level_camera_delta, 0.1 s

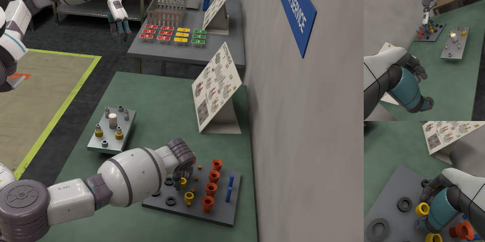R 57 935 912, 0 100 0, 37 0 93, 45, tips 22 25 153, 34 90 155, 9 90 154. L -256 677 1570, 0 100 0, -62 0 78, 50, tips 21 -23 153, 30 -93 155, 6 -94 154. Base. Camera 981, 4 59 81, 100 -6 0

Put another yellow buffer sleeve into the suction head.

R500501500500500500499t500502500i500498500m500498500 L500500500500500500499t500500500i500500500m500500500 B500500500
